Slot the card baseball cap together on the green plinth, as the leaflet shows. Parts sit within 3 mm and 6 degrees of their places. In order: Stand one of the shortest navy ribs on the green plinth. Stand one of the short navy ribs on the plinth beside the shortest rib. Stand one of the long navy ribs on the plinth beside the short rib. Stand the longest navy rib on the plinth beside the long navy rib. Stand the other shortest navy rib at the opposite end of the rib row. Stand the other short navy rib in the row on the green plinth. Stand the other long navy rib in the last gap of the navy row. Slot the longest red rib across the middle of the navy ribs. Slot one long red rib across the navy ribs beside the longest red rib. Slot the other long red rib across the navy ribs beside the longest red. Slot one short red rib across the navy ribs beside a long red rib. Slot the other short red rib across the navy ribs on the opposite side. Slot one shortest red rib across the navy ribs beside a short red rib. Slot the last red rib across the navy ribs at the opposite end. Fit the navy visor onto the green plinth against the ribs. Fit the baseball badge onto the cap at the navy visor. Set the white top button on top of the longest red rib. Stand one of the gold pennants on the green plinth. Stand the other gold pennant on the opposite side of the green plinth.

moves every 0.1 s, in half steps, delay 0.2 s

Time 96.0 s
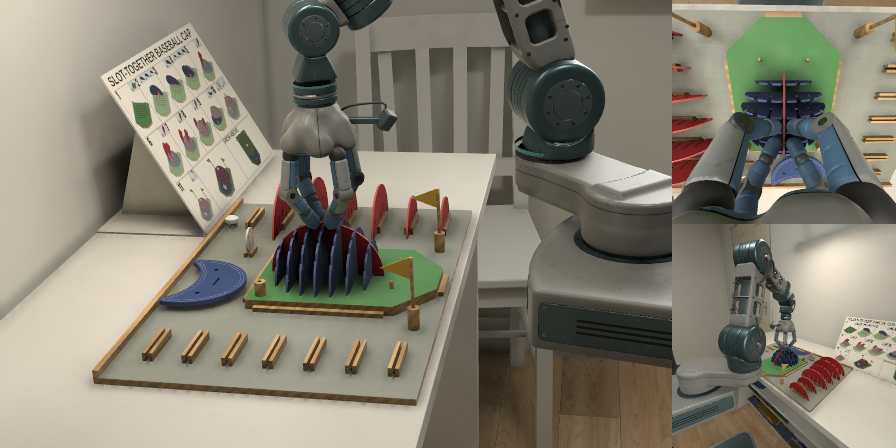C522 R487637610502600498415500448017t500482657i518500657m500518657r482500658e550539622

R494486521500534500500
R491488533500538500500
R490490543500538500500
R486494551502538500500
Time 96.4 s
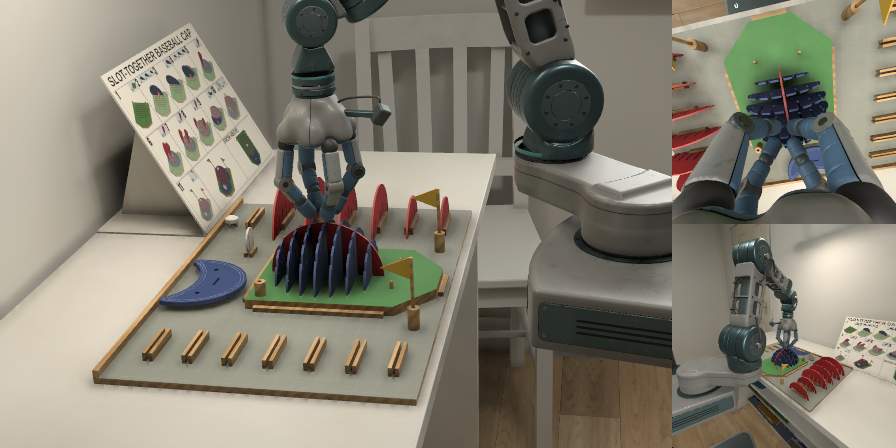C522 R486634614501600497405500470018t500482657i518500657m500519657r482500658e551539623

R483498560502536500500
R481502564500536500500
R481502566500538500500
R481504566502538500500
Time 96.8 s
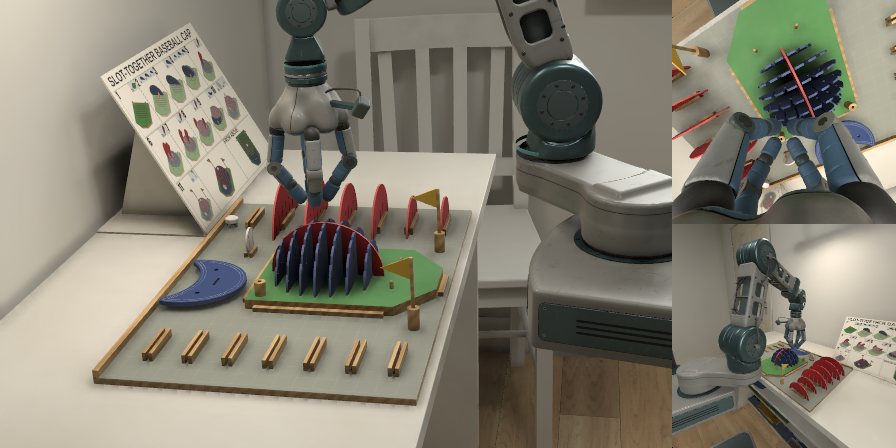C522 R482633627501600497400501497018t500482657i518500657m500519657r482500658e548540626

R481504566502536500500
R482506568502536500500
R482506568502538500500
R481506566502538502500
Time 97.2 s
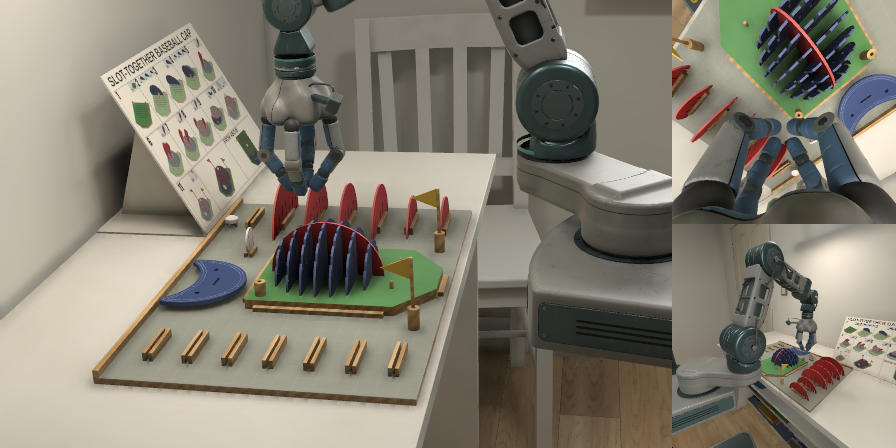C522 R478634641501600498403501525018t500482657i518500657m500519657r482500658e543542630

R481506566502536502500
R483506564502536500500
R483508560502538500500
R485508555502538500500
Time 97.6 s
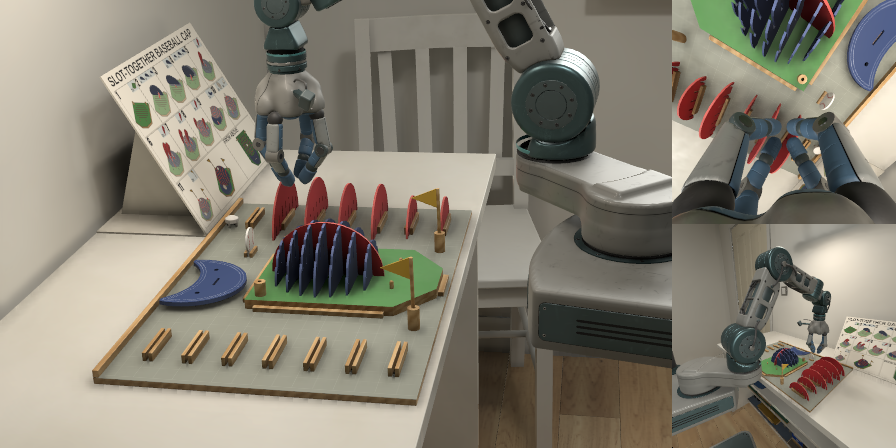C522 R474636656500600499414501551018t500482657i518500657m500519657r482500658e538545635

R486506549502536502500
R488506543502536502500
R489506537502536500500
R490504529500530500500
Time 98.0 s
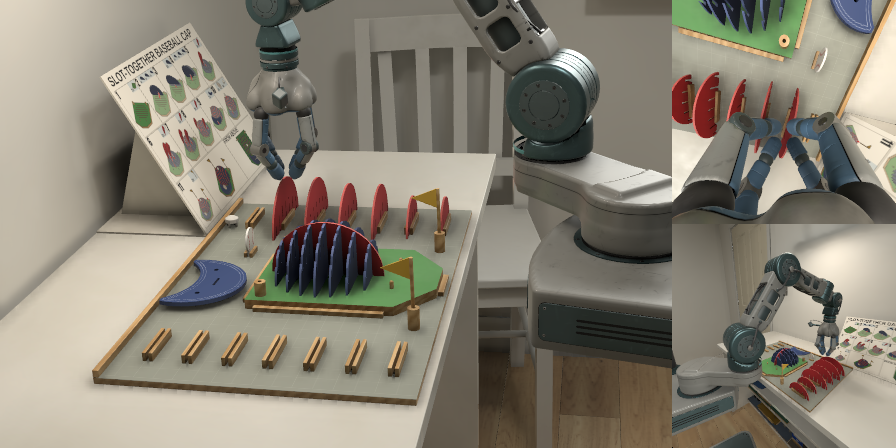C522 R471637666500600500431500573018t500482657i518500657m500519657r482500658e534548640

R494506521500524500500
R497508512502514500500
R498508504
hold
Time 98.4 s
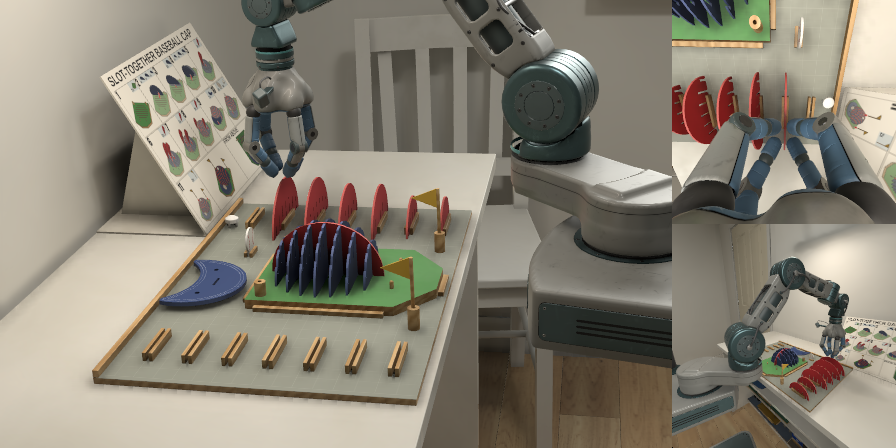C522 R470639671500600500446500584018t500482657i518500657m500519657r482500658e531550642

hold
hold
R500508500
R500516500
R500520500
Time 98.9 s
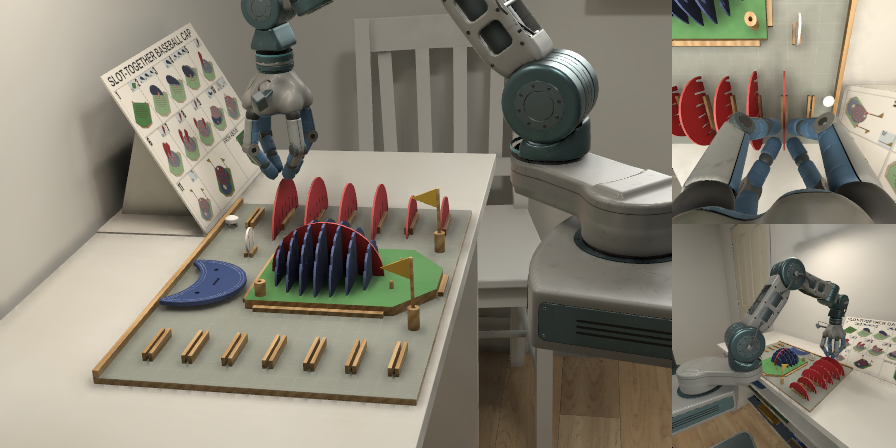C522 R470639671500600500446500584018t500482657i518500657m500519657r482500658e531550641

R500520500
R500512500
hold
hold
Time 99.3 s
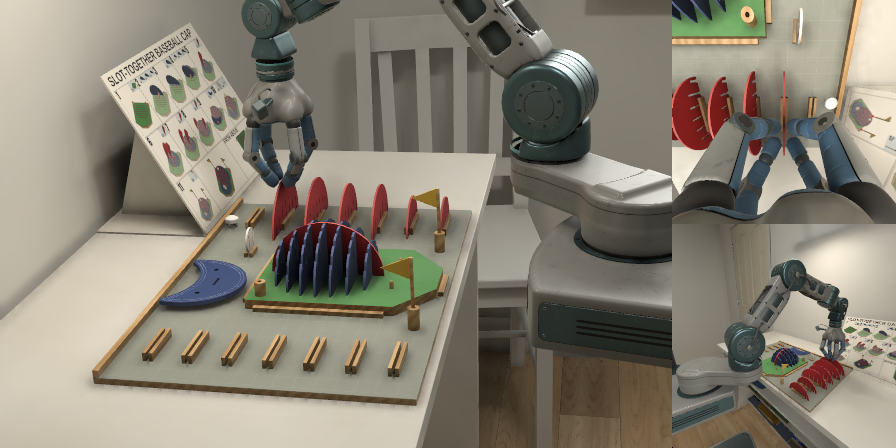C522 R469644671500600500446500584018t500482657i518500657m500519657r482500658e530551642

R500500500t500505500i495500500m500496500r505500500
hold
Rt500505500i495500500m500496500r505500500
Rt500505500i495500500m500496500r505500500
Rt500499500i500500499m500495500r506500500
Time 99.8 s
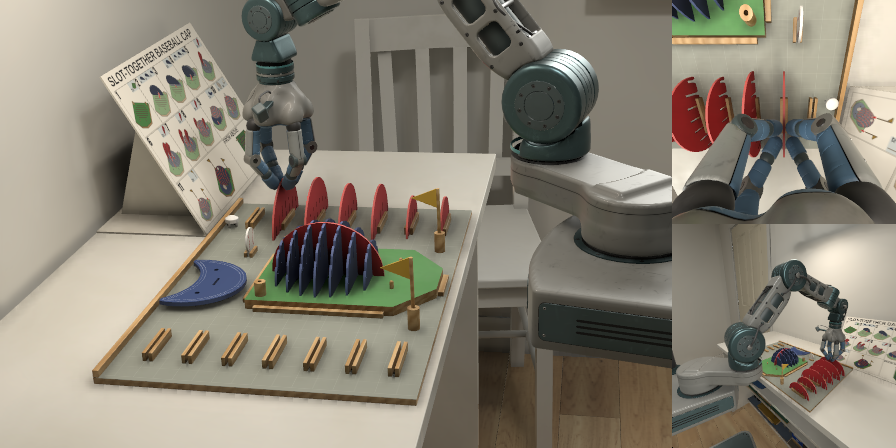C522 R469644671500600500446500584011t500486657i515500658m500516657r485500658e530551642

Rt500502499i496500498m500497499r504500498
Rt500505497i491500495m500493496r508500495
Rt500509495i487500493m500489493r511500492
R500496500r512500493
R500490500
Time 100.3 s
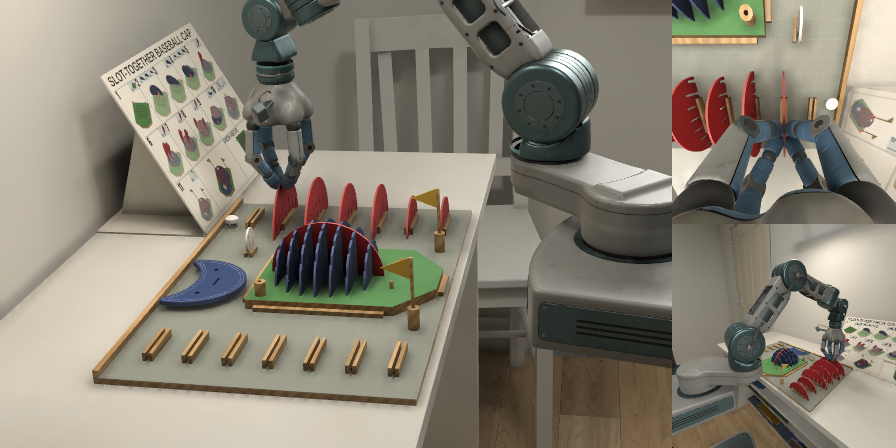C522 R469644671500600500446500584007t500487657i513500657m500514657r488500658e530551642

R500486500r511500494e508500503
R500482500i489500495
R500476500498496500500
R500470496498486500500
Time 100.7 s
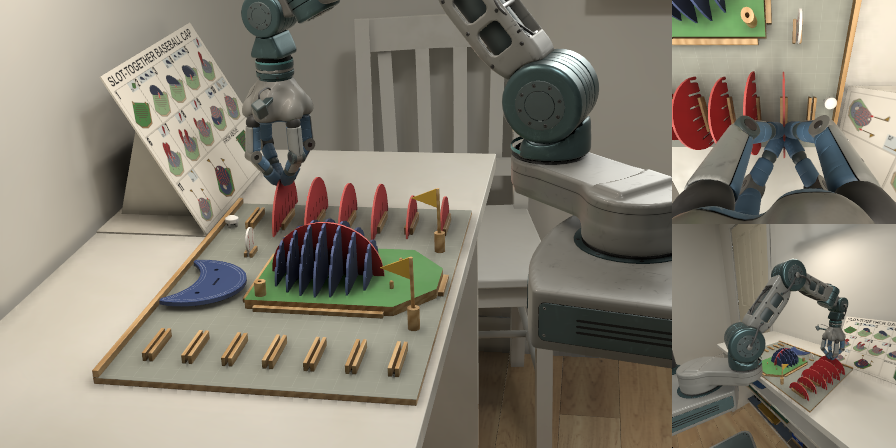C522 R469641671500600500446500584006t500488657i513500657m500513657r488500657e531551642

R503466490500476500500
R506462479500468500500
R507460467500464500500
R510460455500462500500
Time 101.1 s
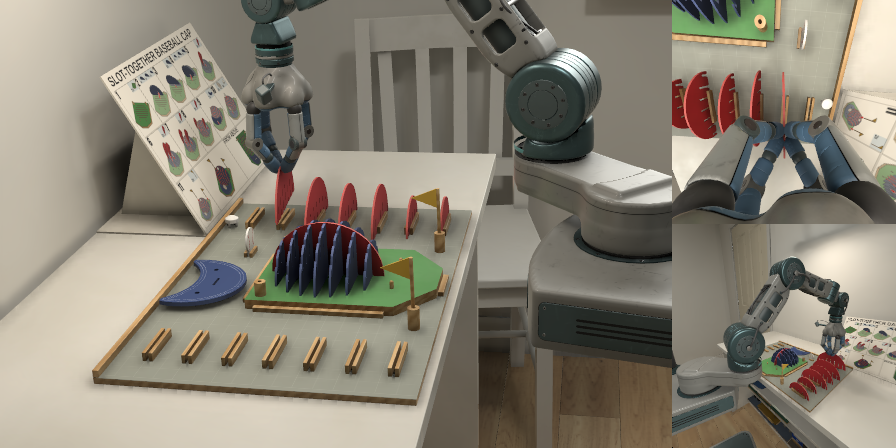C522 R470635670500600500435500576006t500488657i513500657m500513657r488500657e534549641

R513464445500462500500
R515468439500464500500
R517472434500464498500
R516476432500464498500
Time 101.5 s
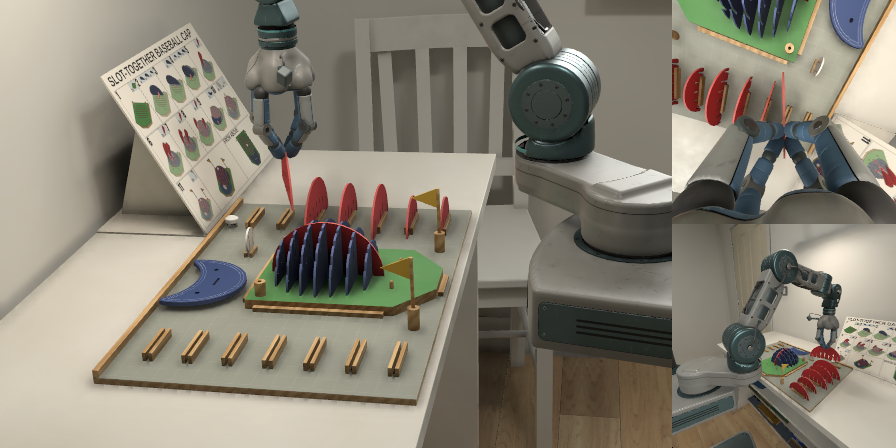C522 R472627660499600500417499555006t500488657i513500657m500513657r488500657e540544635

R516480430500464500500
R516482430498462500500
R518484430498462498500
R518486430500464498500
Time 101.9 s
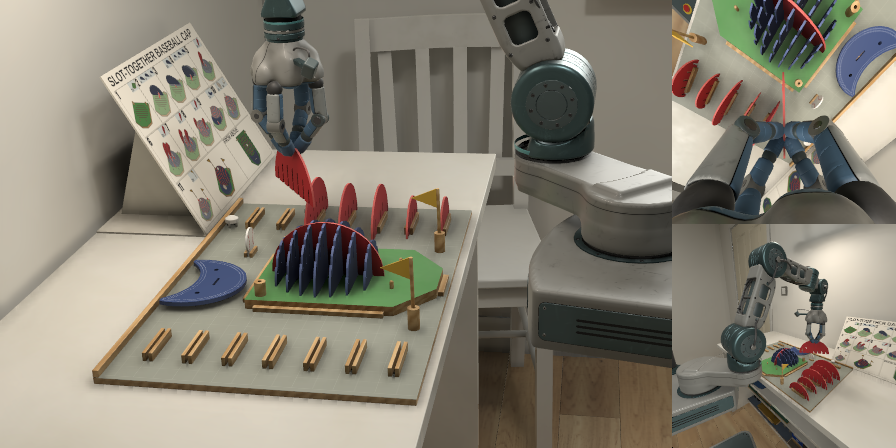C522 R476622645499600501405499530006t500488657i512500657m500513657r488500657e546540629

R516486430500464500500
R516488430500464500500
R516490430498464500500
R516490430498464498500
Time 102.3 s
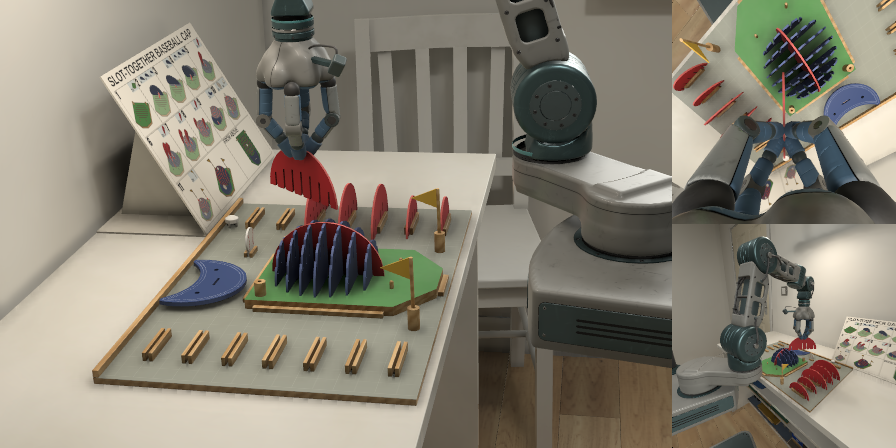C522 R480618630499600501400499503006t500488657i512500657m500513657r488500657e551538624

R517494436500462498500
R515496441500462500500
R512500449498464500500
R510502457498464500500
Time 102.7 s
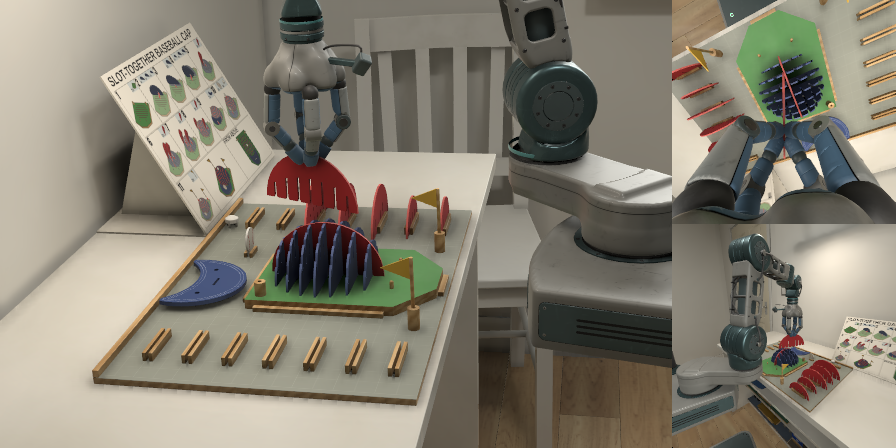C522 R484617615500600500403500475006t500488657i512500657m500513657r488500657e555537621

R507508465500466500500
R506510473500472500500
R505512484500482498500
R503512492
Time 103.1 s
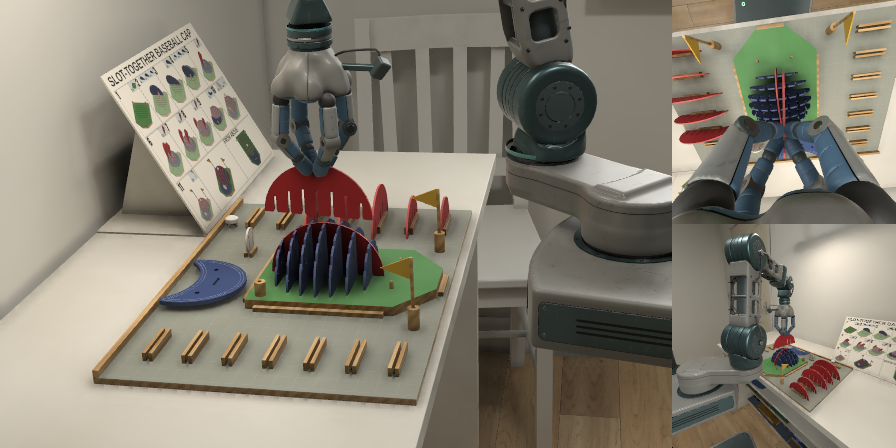C522 R486618606499600500413500451006t500488657i512500657m500513657r488500657e555537620

R500508498500498500500
R500504500
Rt500506497i489499494r511499494
hold
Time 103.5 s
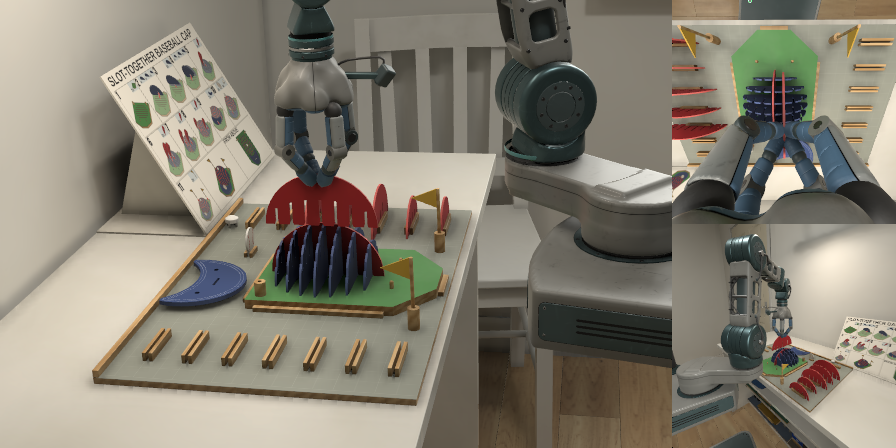C522 R486620605500600500416500446006t500488657i512500657m500513657r488500657e555537620

hold
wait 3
R500504502498502500500
R500508502498502498500
R500514502498502498500
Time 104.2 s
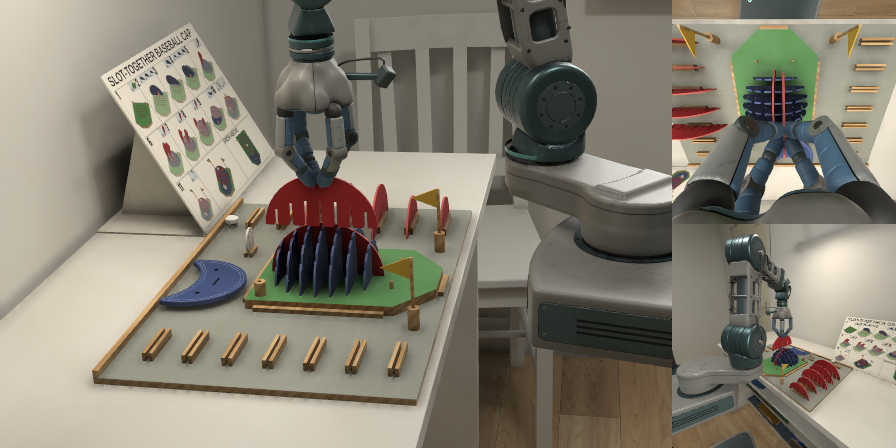C522 R486620605500600500416500446006t500488657i512500657m500513657r488500657e555537620

R498520500
R500524500
R500524500
R500522498
